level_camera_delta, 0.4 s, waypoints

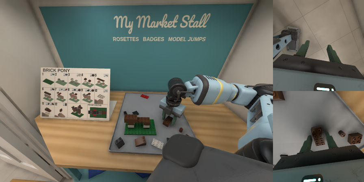R 178 401 352, 1 100 0, 73 0 -69, 45. L -92 1024 -413, 23 95 -22, -71 0 -70, 60. Base. Head -45 31. Camera 1284, 0 52 86, 100 0 0

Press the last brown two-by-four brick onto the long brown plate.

R501501501500500500460 L501500500501499501500 B500500500 E502500
